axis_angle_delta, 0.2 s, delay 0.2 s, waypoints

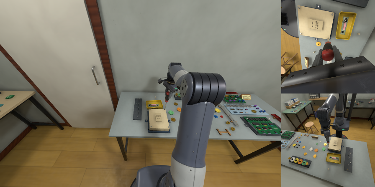R 577 -50 1028, 1 0 -100, 90 43 0, 33. Base. Camera 26 155 1505, 77 1 -64, 2 -100 0

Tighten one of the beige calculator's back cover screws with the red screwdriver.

position: 0.1 -0.1 -0.4; rotation: 0.01 0.00 -1.00 54.2; gripper: 2.3
base: 0.0 0.0 0.0
